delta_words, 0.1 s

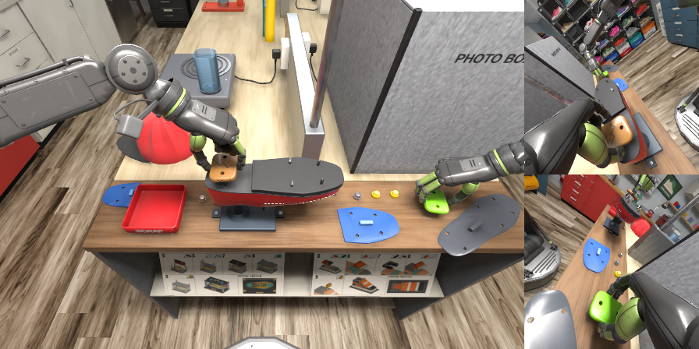R 430 530 363, -4 100 1, -97 -4 23, 49, tips 15 13 124, 24 77 125, 6 77 125, -9 41 57, -22 42 52. L -79 381 343, 4 100 -1, -100 4 -1, 31, tips 15 -16 124, 16 -80 126, 6 -45 63, -10 -43 56, -22 -41 51. Base. Head 0 50. Camera 1393, 0 77 64, 100 0 0

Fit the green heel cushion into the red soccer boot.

R up 1 close 14t501511499i500494499m500494499r499501499l500500500 L up 9 tipaway 0 close 15t501489499i501511499m500501501r500500500l501501501 B500500500
